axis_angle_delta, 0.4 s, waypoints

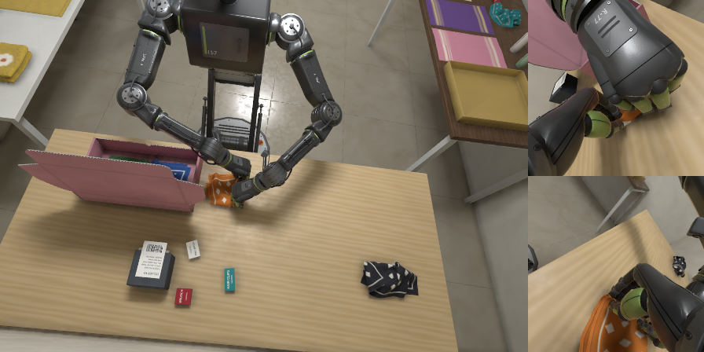R 446 100 25, 13 0 -99, -19 98 -2, 1, tips 12 34 124, 21 50 125, 3 49 126, -13 48 122, -28 49 109. L 543 119 27, 12 2 -99, -18 98 0, 0, tips 15 -41 125, 21 -56 126, 3 -54 126, -12 -49 122, -28 -50 109. Base. Camera 939 134 1082, -43 5 -90, -8 99 10

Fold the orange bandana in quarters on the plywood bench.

right position: -0.1 -0.5 2.2; gripper: 0.0; thumb: 0.4 1.1 -0.3; index: -0.1 -0.5 -0.2; middle: 0.0 -0.5 -0.2; ring: 0.0 -0.2 -0.1; little: 0.0 0.1 0.0
left position: -0.1 -0.3 2.0; rotation: 0.09 -0.83 -0.54 0.1; thumb: 0.2 -2.2 -0.9; index: -0.1 1.2 -0.4; middle: 0.1 0.6 -0.2; ring: 0.0 -0.1 0.0; little: 0.0 -0.1 0.0
base: 0.0 0.0 0.0
